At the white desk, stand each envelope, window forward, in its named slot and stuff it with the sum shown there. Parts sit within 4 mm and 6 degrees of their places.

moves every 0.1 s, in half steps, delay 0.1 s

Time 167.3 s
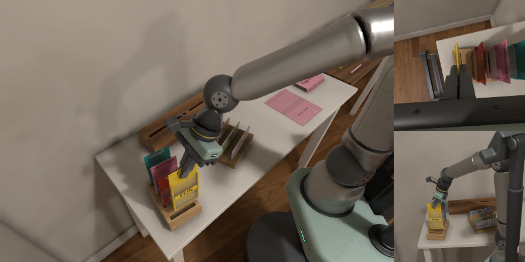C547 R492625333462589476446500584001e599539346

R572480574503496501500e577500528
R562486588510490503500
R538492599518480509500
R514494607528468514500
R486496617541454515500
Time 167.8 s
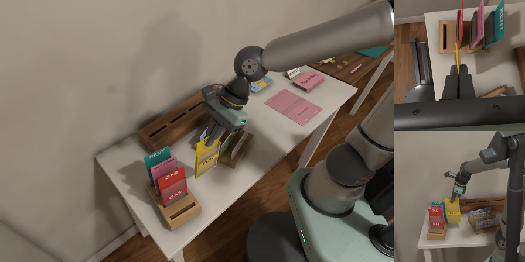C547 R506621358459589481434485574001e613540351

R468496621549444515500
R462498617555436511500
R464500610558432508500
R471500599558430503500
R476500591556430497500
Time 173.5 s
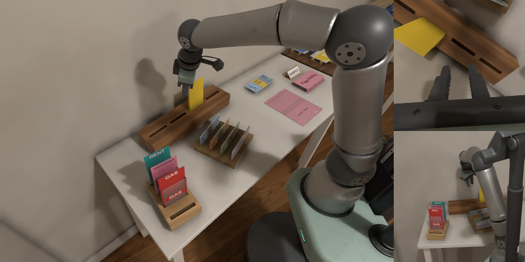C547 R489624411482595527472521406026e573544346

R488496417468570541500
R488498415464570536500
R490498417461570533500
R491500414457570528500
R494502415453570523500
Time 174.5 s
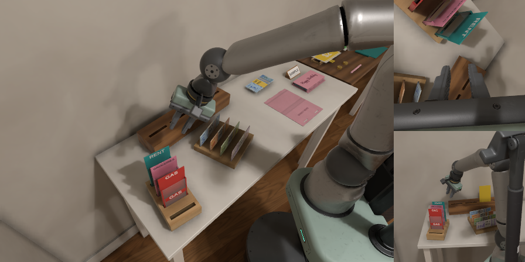C547 R484625364456590498413457524026e592540345

R504518418445564489500
R504520427449558486500
R504522437454550484500
R501518453467536484500
R502512468479524488500
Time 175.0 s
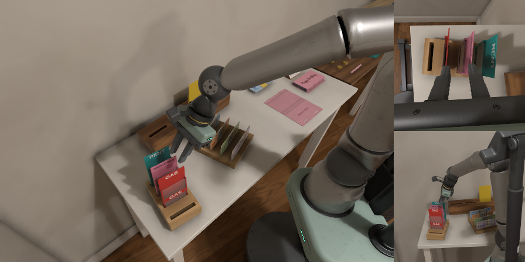C547 R485631345460589478439492579026e589540343

R501506485488512496500
hold
R500500500500500500500
R500500500
hold
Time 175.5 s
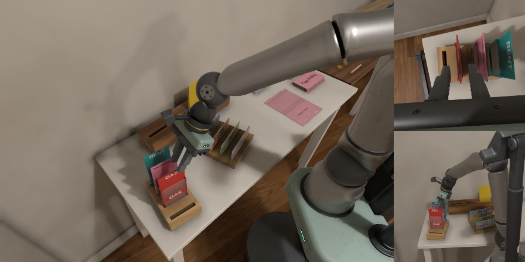C547 R485632341461589475445500584026e588540342

R498502501
R494514496
R489528491
R483540489
R482544489
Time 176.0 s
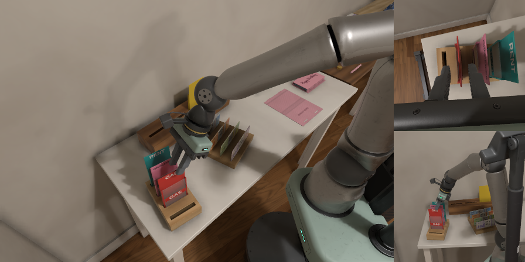C547 R483636340461589475445500584026e584541340

R484538491
R489526491e474508481
R494512496
hold
R501500502
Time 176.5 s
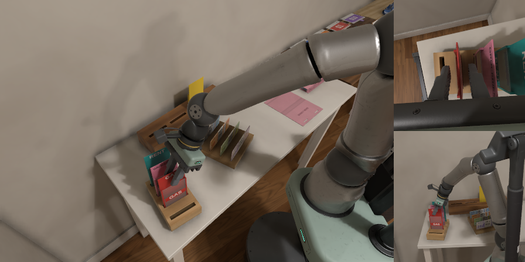C547 R480643338461589475445500584026e578543336

hold
R500500500499500498474
R500500500
R500500500500500500500
hold
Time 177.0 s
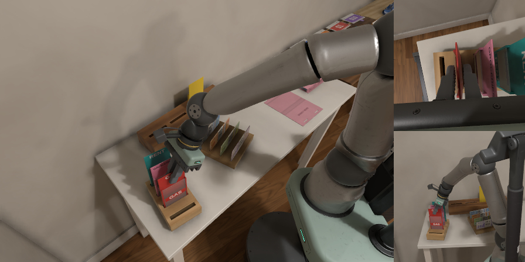C547 R480643338462589475445500584001e578543336

hold
hold
R500478500
R500454500
R500438500
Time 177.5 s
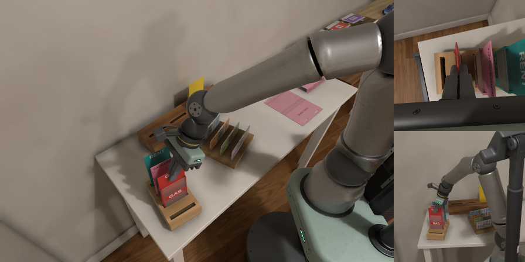C547 R480638338462589475445500584001e580542337

R502434499
R511438507
R527442516
R547438530
R564432544
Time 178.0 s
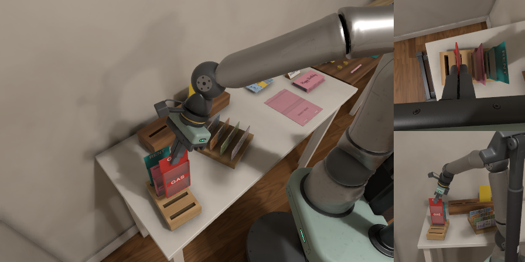C547 R486621342462589475445500584001e594540345

R569434559505494502500
R563442567511486507500
R541454568518476511500
R515468569528466514500
R489482572540452518500e503502514
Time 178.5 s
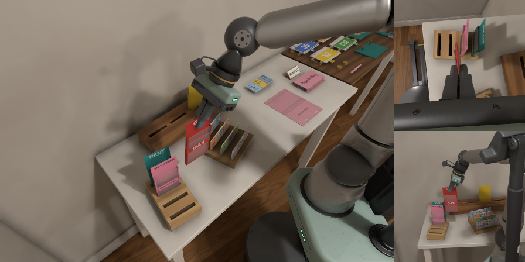C547 R499607358459589479435487575001e611540356

R472492573549440519500e481500507
R460504569554434515500
R455508560556432510500
R457512553554432504500
R458516550554430498500
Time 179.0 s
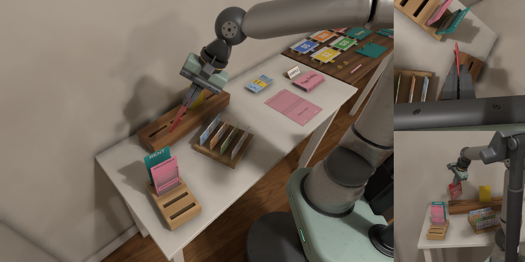C547 R489607377455589497411455504001e601539353

R459518546554430492500
R461518541552430486500
R465518540548428481500
R467520539545426476500
R468522536541426471500
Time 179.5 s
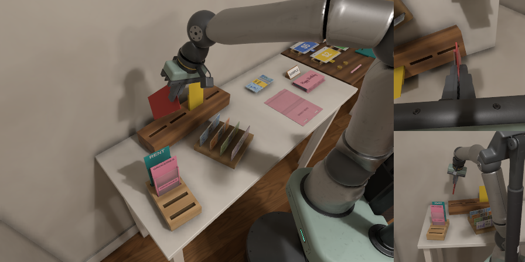C547 R479612389465593512431483430001e577543338

R468522535538428468500
R469522532534428463500
R471522531530428458500
R471520533524430454500
R473520533518430449500
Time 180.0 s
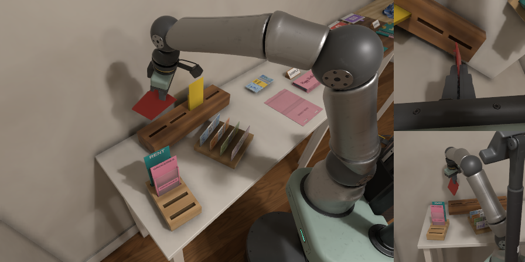C547 R471618398489597524494523403001e554553338

R474520530511432445500
R474520530506434443500
R476518527502438444500
R479516524497446448500
R485510518496458457500
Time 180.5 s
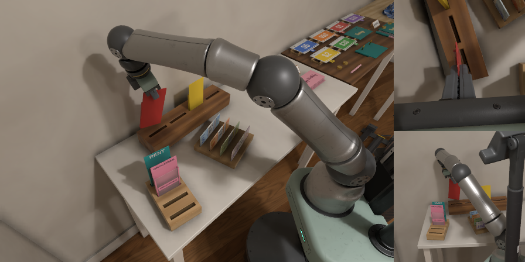C547 R464623406523592531560511421001e532572348

R490508514496472470500
R496502506497486484500
hold
hold
hold
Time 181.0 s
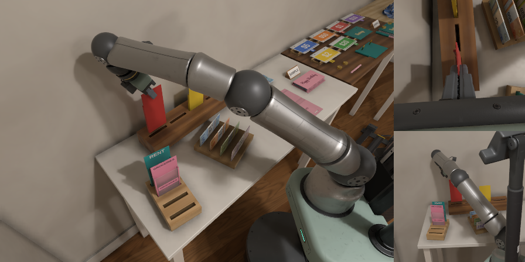C547 R463624408532589532571500430001e526580353

R500500500
hold
R500508500
R498524501
R498532501
R500532500e495504487
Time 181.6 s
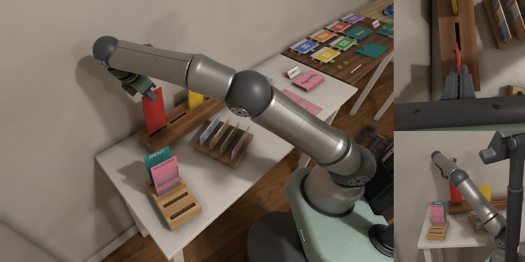C547 R462629408532589532571500430001e526580352

R500534500
R499546498
R500550500
R500544500
R500530500
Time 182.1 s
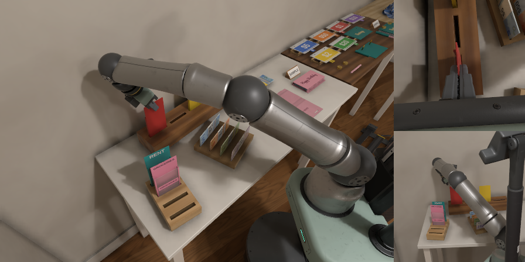C547 R462640408532589532571500429001e525581349

hold
hold
hold
R500500500500500500525
hold
hold
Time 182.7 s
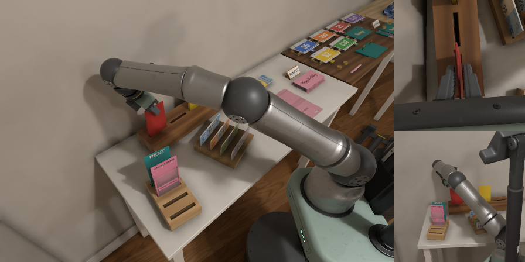C547 R462642408532589532571500429025e524581349

hold
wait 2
R494478494
R489454487501502502500
R489444481504510511500
R491448475504522524500
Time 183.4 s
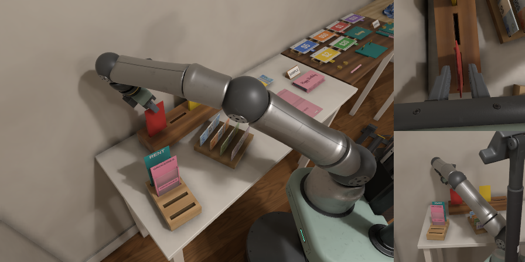C547 R461634405530590532568503427026e525580349

R497458467506538540500
R501470461506554555500
R506480456502564561500
R508486455496568561500e574434451
R510490454488572557500e574444456
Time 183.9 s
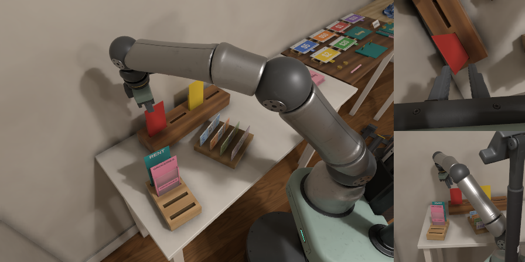C547 R461626395498596527515527405026e542562337

R513490453482572553500e573450466
R514492455477574548500e571456473
R515494452471574546500e567462479
R517498452468574541500
R519498451461574535500
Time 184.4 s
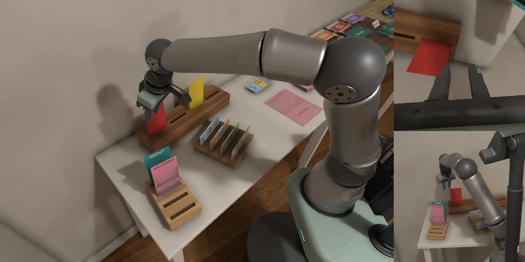C547 R465624382469594517442495419026e561550330

R519498451455574530500
R520500453452574525500
R522502452450574520500
R519504451448574514500
R521506450445572506500e528492497
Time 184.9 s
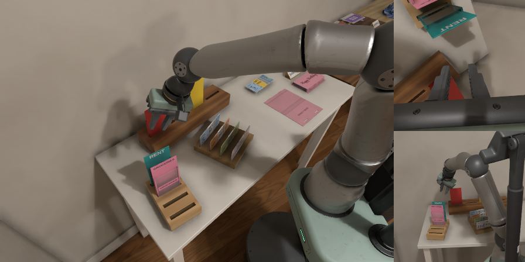C547 R471625368455589502411456487026e575545330

R523510452443570501500e521494495
R524514454441570495500
R523516456441570489500
R519520457445566483500
R519522462450560479500
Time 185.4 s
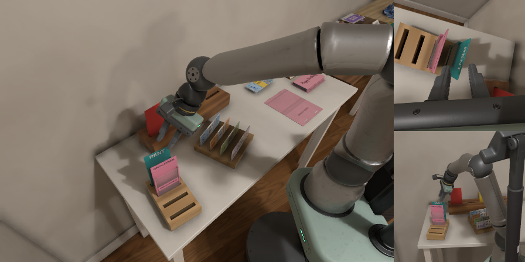C547 R477629356456588483427476565026e578544328

R515520471462546481500
R511514482474530486500
R505508490487516492500
R501502497495504498500
hold
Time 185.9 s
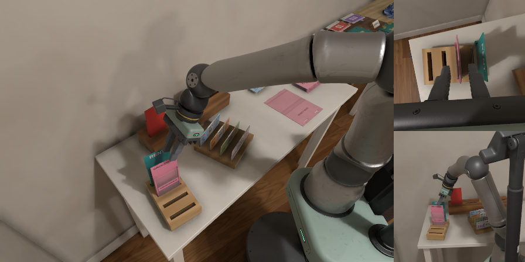C547 R479632351461588475446500584026e576545326

hold
R492514496
R487530492
R483542487
R481544488
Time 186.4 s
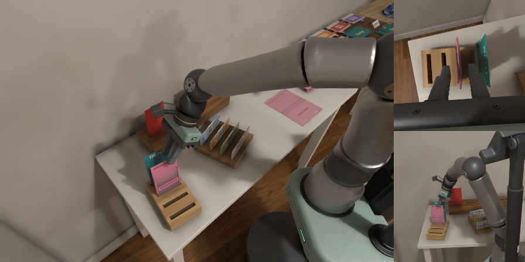C547 R477636350461588474445500584026e573546325

R483536489
R487526494
R495514498
R497504499
hold
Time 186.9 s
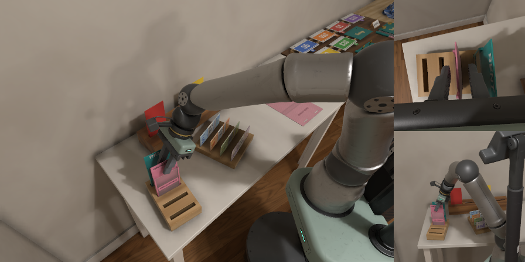C547 R474644348461588474445500584026e566549322

hold
hold
hold
R500500500500500500474
hold
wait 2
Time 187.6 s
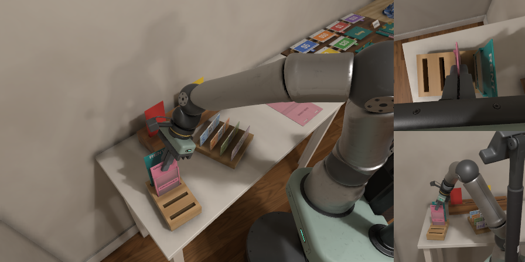C547 R474643348461588474445500584001e566549322

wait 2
R500476500e511498494
R500452500e523492498
R500440500
R503438501
R512442504
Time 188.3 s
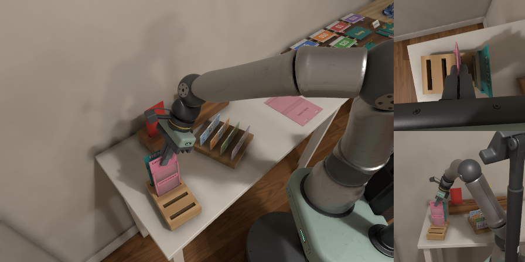C547 R474633348461588475445500584001e572547323

R525450512502498499500
R541458526504496501500
R554458534505494502500
R555464536506494504500e580476572
R541478532508492504500e557486548
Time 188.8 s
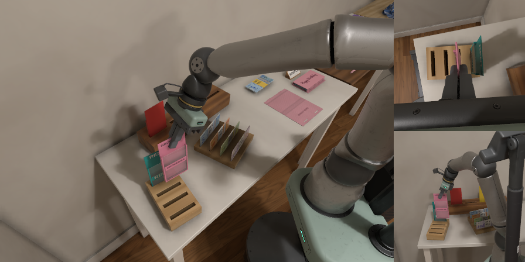C547 R484620354460588476443496582001e590540337

R531486527509492501500e525496500
R528484526507492502500e508504457
R531482527508492504500e501508442
R530482532510492503500e503506453
R536472555519480506500
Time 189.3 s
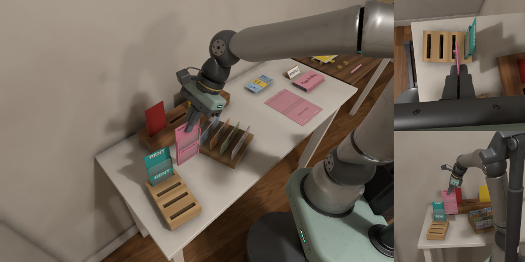C547 R493615362459589480437488577001e594541329

R545462586531466510500
R542458604542454511500
R532460612549446508500e509494526
R524464619554440504500e502494542
R520466618555436500500e496494544
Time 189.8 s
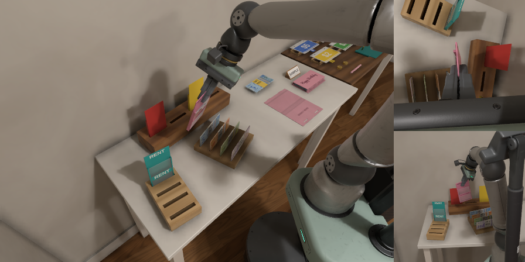C547 R504605388456590495416461537001e595540331

R520468612555434494500
R522472607556432489500
R526478599552432484500
R528482594549432477500
R531488591545430472500
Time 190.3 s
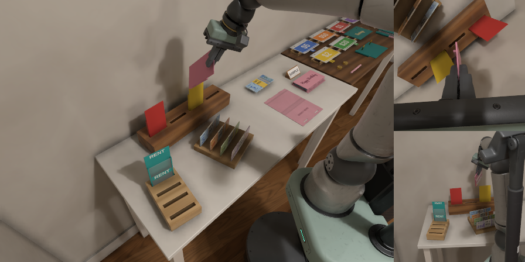C547 R509598414461591513412467467001e596539343

R531494584542430469500
R530504581538430464500
R527512577532430457500
R522522577527430455500
R519534574523432452500e493524589
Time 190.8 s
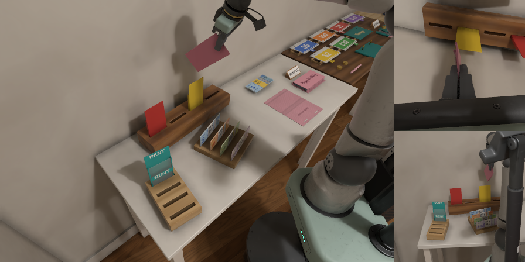C547 R518597438478594526452513413001e599541363

R512544570518432447500e481532591
R504554566511434445500e469540595
R500562561504436444500e460548592
R496566550499436441500e457558595
R492564537493442443500e454562586
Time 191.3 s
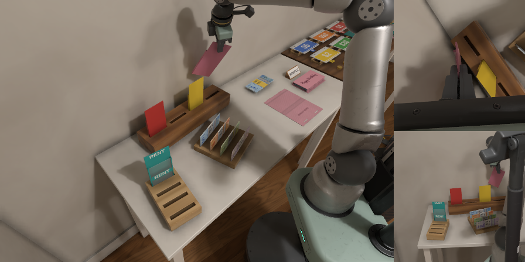C547 R520610457506594533526530408001e593551389

R491556529491450450500
R491542516493462460500
R494528508492474471500
R497514503495486485500
R498506501
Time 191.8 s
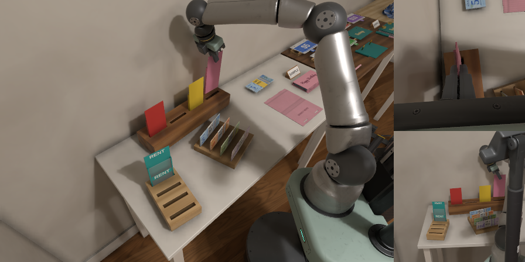C547 R518624464533589533570501429001e580565405

hold
hold
R499514498
R499530498
R500534500
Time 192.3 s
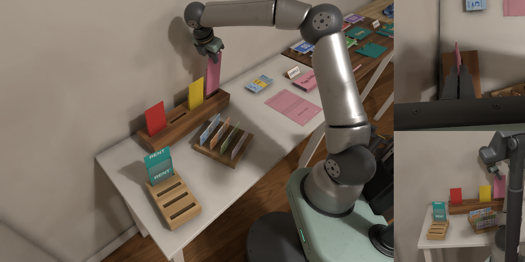C547 R518627464533588533571500429001e580566406

R500532500
R500540500
R500550500e504522524
R500546500e507522525
R500536500
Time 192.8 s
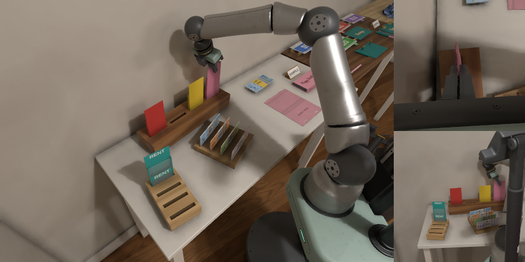C547 R518638464533588533571500429001e581570411

R499520498
hold
R500500500
hold
hold
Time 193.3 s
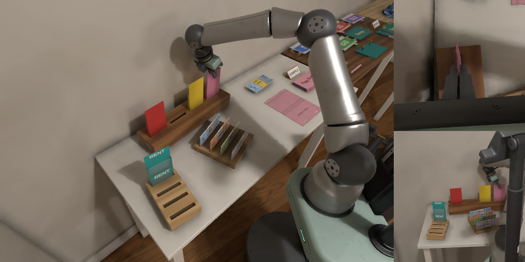C547 R518642464533588533571500429001e581571411

hold
hold
hold
R500500500500500500525
hold
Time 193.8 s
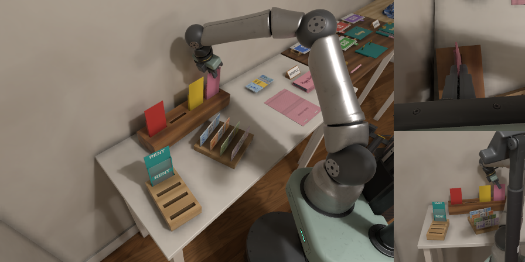C547 R518642464533588533571500429001e581571411

hold
hold
hold
hold
R494478496
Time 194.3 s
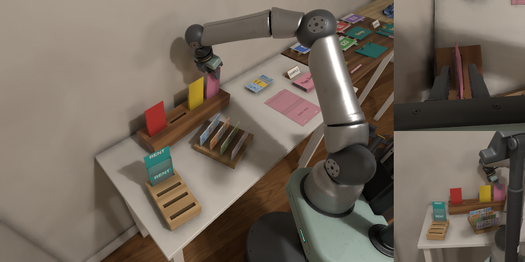C547 R518642464533588533571500429026e581571411

R490456489
R485448480502506506500
R480454473505514515500
R470462457510528530500
R465470442512544547500
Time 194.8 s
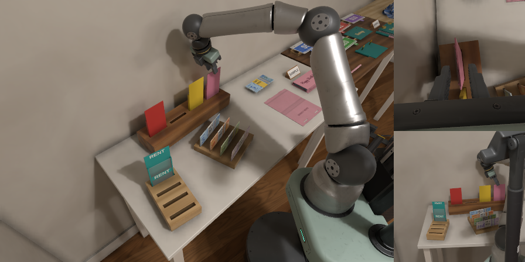C547 R515632460530589533567505426026e581567408

R463478430511556556500e533450448
R462484426506562559500e533450442
R461490423499564559500e530454441
R462494422494566557500
R464494419487568555500
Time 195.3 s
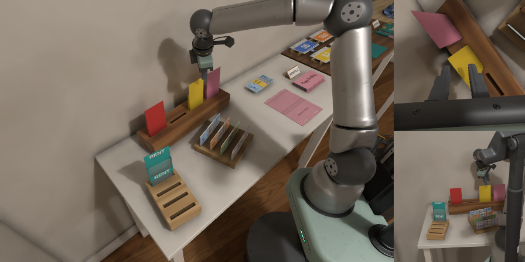C547 R504626441500594533510533406026e589554394

R464494419482570553500
R466496419477570548500
R465498417471570544500
R467500416465570540500
R467500416460570537500e499482448
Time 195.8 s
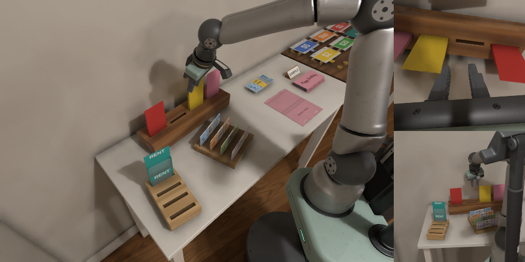C547 R494625416472593524433500425026e593545375

R467502416456570532500
R469502416454570526500
R469506417450568521500
R468504414446568516500
R469508416444568511500
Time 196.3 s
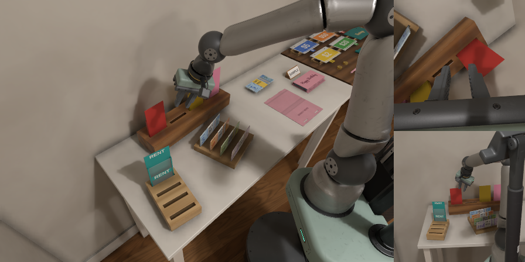C547 R485626392458591508409459492026e591542367

R471510417444566504500
R471512417442566499500
R472514419440564493500
R474516426445556489500
R478516436453548487500e469512513
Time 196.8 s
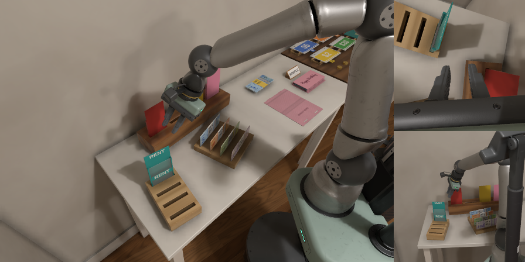C547 R477629370457589486428476565026e585544370

R484514453464536487500e474510509
R490510470475524490500
R495504487488512496500
R498502494
hold
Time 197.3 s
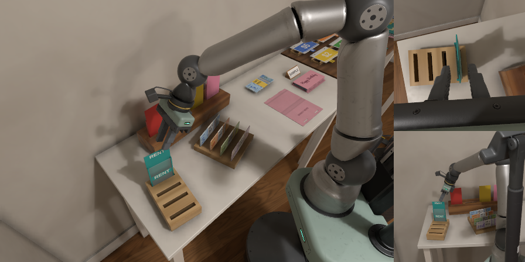C547 R473632360460588474446500584026e581546371

hold
hold
R494514496
R487528492
R481538488
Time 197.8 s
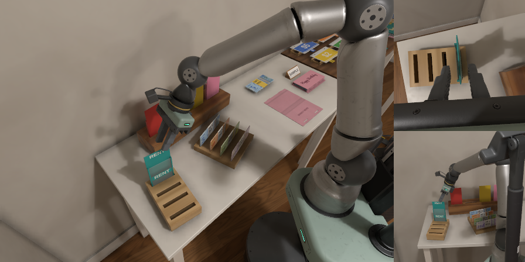C547 R472634359460588474446500584026e578547373

R480542486
R483538489
R489528493
R494512496
hold
